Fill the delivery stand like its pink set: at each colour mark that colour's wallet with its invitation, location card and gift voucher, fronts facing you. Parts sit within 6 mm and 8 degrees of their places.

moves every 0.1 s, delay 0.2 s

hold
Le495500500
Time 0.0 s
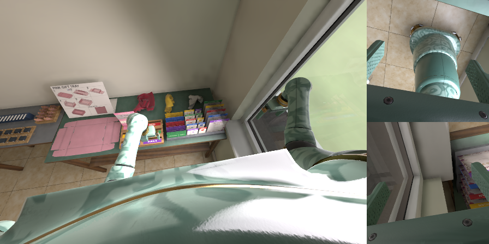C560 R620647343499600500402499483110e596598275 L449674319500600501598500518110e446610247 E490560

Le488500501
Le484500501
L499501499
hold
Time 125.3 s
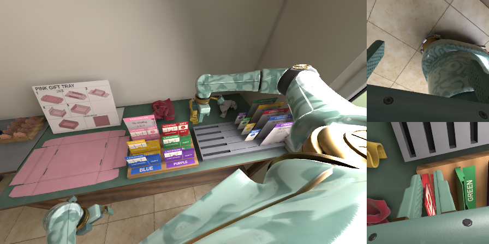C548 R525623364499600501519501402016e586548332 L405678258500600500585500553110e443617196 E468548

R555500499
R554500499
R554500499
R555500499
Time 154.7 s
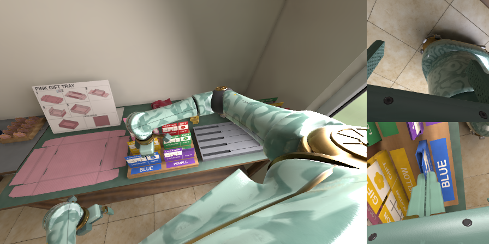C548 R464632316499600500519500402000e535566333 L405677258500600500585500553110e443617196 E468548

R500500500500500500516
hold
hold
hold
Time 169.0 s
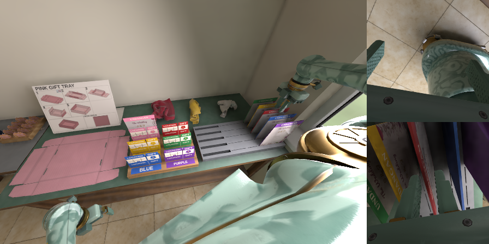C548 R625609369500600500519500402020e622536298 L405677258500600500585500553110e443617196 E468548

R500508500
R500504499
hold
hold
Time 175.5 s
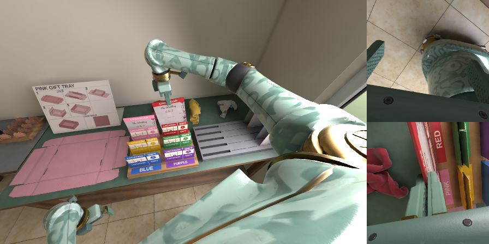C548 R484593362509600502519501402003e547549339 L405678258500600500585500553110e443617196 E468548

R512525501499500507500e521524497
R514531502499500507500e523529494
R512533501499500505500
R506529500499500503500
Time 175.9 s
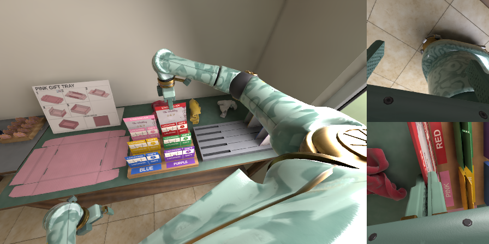C548 R486602363503600501519501402003e552555338 L405678258500600500585500553110e443617196 E468548

R502521500
R500511499
hold
R500500499
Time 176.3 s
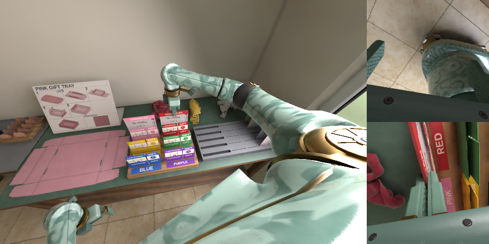C548 R489613363499600500519500402003e556564336 L406678258500600500585500553110e443617196 E468548

hold
R500500500500500500517
hold
hold
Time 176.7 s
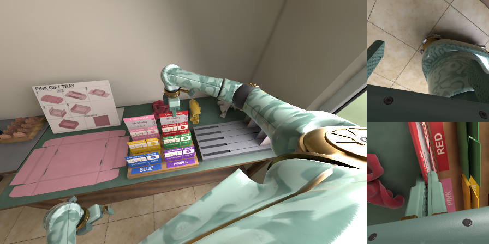C548 R489613363499600500519500402003e556565336 L406678258500600500585500553110e443617196 E468548

hold
R500498500
R501489500
R502479499
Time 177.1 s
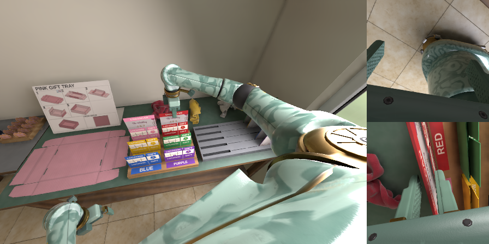C548 R489613363499600500519500402020e556564336 L405678258500600500585500553110e443617196 E468548

R509475500
R520478502
R536484505
R549490506
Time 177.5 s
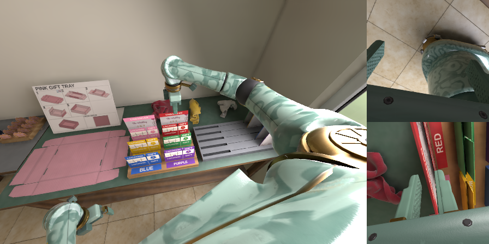C548 R491605363499600501519501402020e558560337 L406678258500600500585500553110e443617196 E468548

R555494506
R556496506
R556498506
R556498507
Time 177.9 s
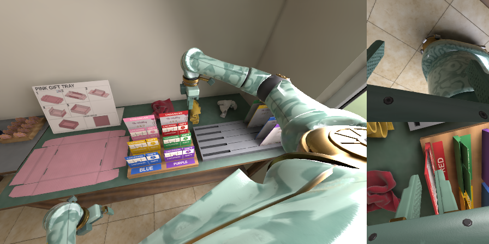C548 R511601366499600501519501402020e574556335 L405678258500600500585500553110e443617196 E468548

R556499507
R556500506
R555501506
R556501507
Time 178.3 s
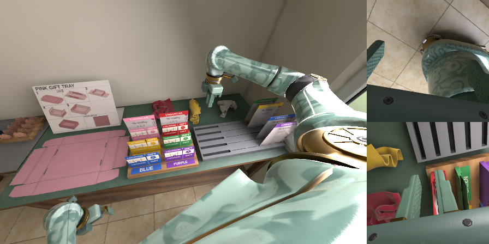C548 R535600369499600500519501402020e593553328 L405678258500600500585500553110e443617196 E468548

R556501507
R556501506
R556501506
R556501507
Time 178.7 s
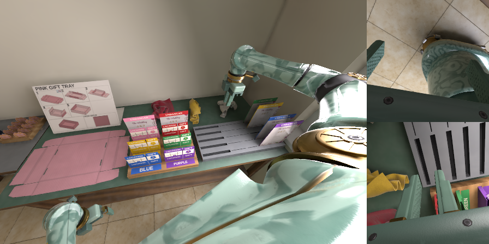C548 R559601372499600500519500402020e606547318 L405678258500600500585500553110e443617196 E468548

R556502507
R556502507
R556502507
R556502506
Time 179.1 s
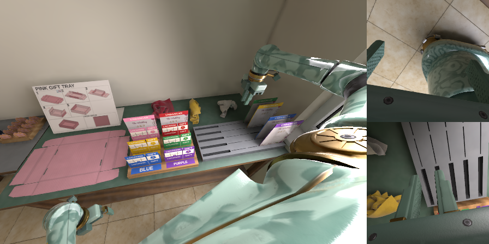C548 R583601375499600500519500402020e614541310 L405678258500600500585500553110e443617196 E468548

R556503506
R555504506
R549504506
R541504505
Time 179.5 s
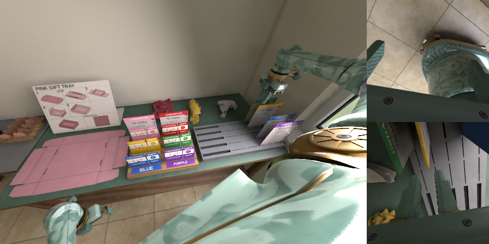C548 R607603378499600500519500402020e617537307 L405678258500600500585500553110e443617196 E468548

R528506503
R516507502
R506505501
hold
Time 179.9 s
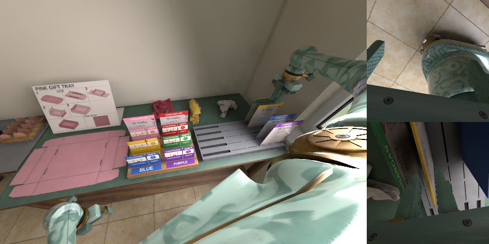C548 R621604380499600500519500402020e616539308 L405678258500600500585500553110e443617196 E468548

hold
hold
hold
hold
R499500500
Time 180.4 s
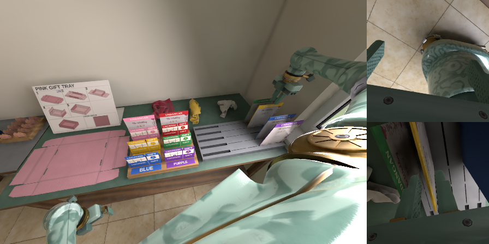C548 R623605380499600500519500402020e615540309 L405678258500600500585500553110e443617196 E468548

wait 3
R499508500
R499515499
R500519499
R500518499
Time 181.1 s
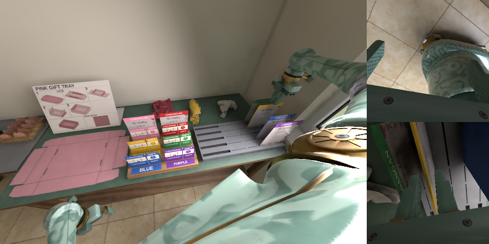C548 R622607380499600500519500402020e615540309 L405678258500600500585500553110e443617196 E468548

R500514500
R500508500
hold
R500501499
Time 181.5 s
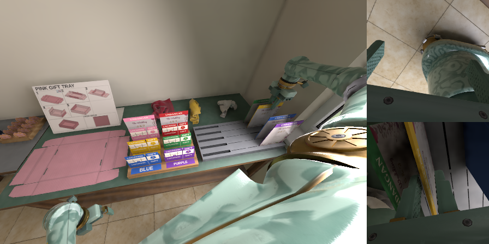C548 R622614380499600500519500402020e614542310 L405678258500600500585500553110e443617196 E468548

hold
R500500500500500499480
hold
R500500500
hold
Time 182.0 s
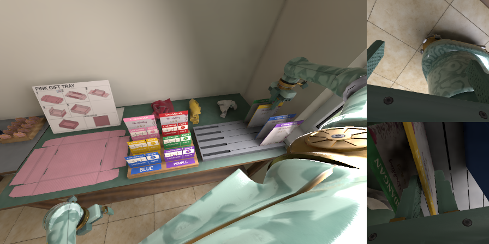C548 R622615380500600500519500402011e614542310 L405678258500600500585500553110e443617196 E468548

R500493500
R500481499
R497470498
R490465497
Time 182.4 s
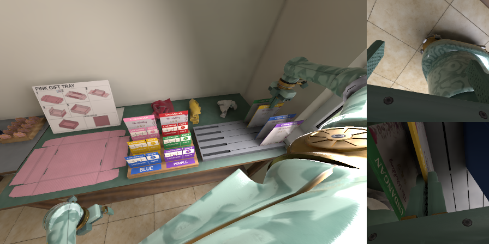C548 R622614380500600500519500402003e614542310 L405678258500600500585500553110e443617196 E468548

R478467494500500501500
R462472491
R451478488
R446483486
